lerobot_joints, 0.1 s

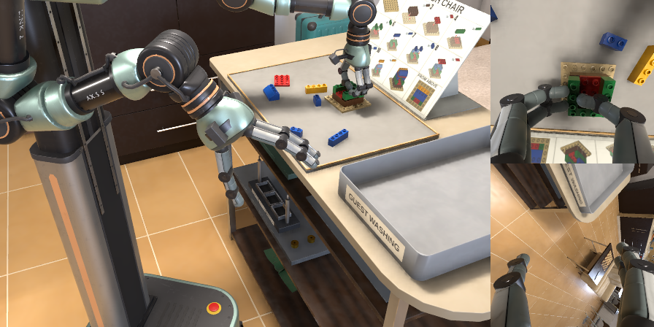R joints -23 1 139 0 -76 -4, 418 -241 243, 63 -1 -77, 77 9 63, 126, tips 0 -75 146, 12 74 147, -12 74 147. L joints 18 23 64 21 -84 -61, 498 426 55, 0 0 -100, -62 78 0, 10, tips 0 15 129, 12 -12 130, -12 -12 130. Torso joints 933. Base. Camera 551 -833 712, -23 78 -59, 96 26 -3
{"right_j1.pos": -23.4, "right_j2.pos": 1.3, "right_j3.pos": 138.8, "right_j4.pos": 0.2, "right_j5.pos": -76.1, "right_j6.pos": -4.0, "right_grip.pos": 100, "right_thumb_x.pos": 0.0, "right_thumb_y.pos": -74.9, "right_thumb_z.pos": 145.6, "right_index_x.pos": 11.5, "right_index_y.pos": 73.7, "right_index_z.pos": 146.7, "right_middle_x.pos": -11.5, "right_middle_y.pos": 73.7, "right_middle_z.pos": 146.7, "left_j1.pos": 18.4, "left_j2.pos": 22.6, "left_j3.pos": 63.6, "left_j4.pos": 21.3, "left_j5.pos": -83.9, "left_j6.pos": -61.2, "left_grip.pos": 8, "left_thumb_x.pos": 0.0, "left_thumb_y.pos": 14.8, "left_thumb_z.pos": 129.3, "left_index_x.pos": 11.5, "left_index_y.pos": -12.1, "left_index_z.pos": 130.2, "left_middle_x.pos": -11.5, "left_middle_y.pos": -12.0, "left_middle_z.pos": 130.3, "t1.pos": 933.0, "forward.pos": 0.0, "left.pos": 0.0, "turn_left.pos": 0.0}

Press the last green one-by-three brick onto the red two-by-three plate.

{"right_j1.pos": -23.2, "right_j2.pos": 0.9, "right_j3.pos": 138.7, "right_j4.pos": 0.0, "right_j5.pos": -76.2, "right_j6.pos": -4.2, "right_grip.pos": 100, "right_thumb_x.pos": 0.0, "right_thumb_y.pos": -74.9, "right_thumb_z.pos": 145.6, "right_index_x.pos": 11.5, "right_index_y.pos": 73.6, "right_index_z.pos": 146.8, "right_middle_x.pos": -11.5, "right_middle_y.pos": 73.6, "right_middle_z.pos": 146.8, "left_j1.pos": 18.9, "left_j2.pos": 22.3, "left_j3.pos": 62.1, "left_j4.pos": 21.0, "left_j5.pos": -82.9, "left_j6.pos": -61.6, "left_grip.pos": 0, "left_thumb_x.pos": 0.0, "left_thumb_y.pos": 9.3, "left_thumb_z.pos": 125.8, "left_index_x.pos": 11.5, "left_index_y.pos": -7.8, "left_index_z.pos": 128.1, "left_middle_x.pos": -11.5, "left_middle_y.pos": -6.3, "left_middle_z.pos": 127.4, "t1.pos": 932.9, "forward.pos": -0.2, "left.pos": 0.0, "turn_left.pos": 0.0}
